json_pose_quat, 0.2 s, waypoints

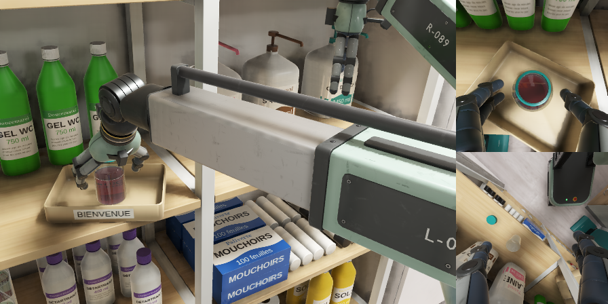R 302 -470 244, 0 0 -100, 0 100 0, 126, tips 0 -75 146, 12 74 147, -12 74 147. L 721 -242 70, 39 -40 -83, -72 -70 0, 90, tips 0 54 146, 12 -53 147, -12 -53 147. Camera 337 415 507, 19 -86 -47, -97 -23 4
{"right": {"position": [0.302, -0.470, 0.244], "rotation": [0.000, 0.000, 1.000, 0.001], "gripper": 0.126, "thumb": [0.000, -0.075, 0.146], "index": [0.012, 0.074, 0.147], "middle": [-0.012, 0.074, 0.147]}, "left": {"position": [0.721, -0.242, 0.070], "rotation": [0.112, 0.882, -0.372, 0.269], "gripper": 0.090, "thumb": [0.000, 0.054, 0.146], "index": [0.012, -0.053, 0.147], "middle": [-0.012, -0.053, 0.147]}}

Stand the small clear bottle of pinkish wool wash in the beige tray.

{"right": {"rotation": [0.000, 0.000, 1.000, 0.000]}, "left": {"position": [0.704, -0.224, 0.095], "rotation": [0.114, 0.883, -0.371, 0.265], "gripper": 0.092, "thumb": [0.000, 0.055, 0.146], "index": [0.012, -0.054, 0.146], "middle": [-0.012, -0.054, 0.147]}}
